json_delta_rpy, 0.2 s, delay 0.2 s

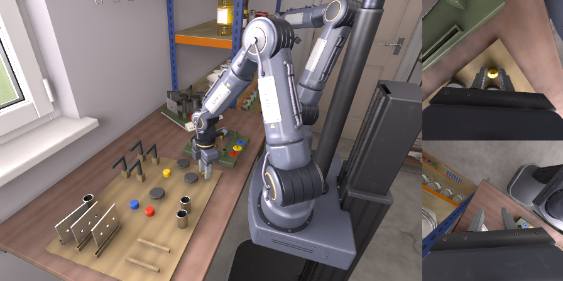R 191 -484 1113, 0 0 -100, -58 82 0, 40. L 347 41 885, 0 0 -100, -72 69 0, 32. Base. Camera 112 713 1482, 26 -80 -54, -95 -31 2

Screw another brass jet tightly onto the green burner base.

{"left": {"grip": 0.00}}
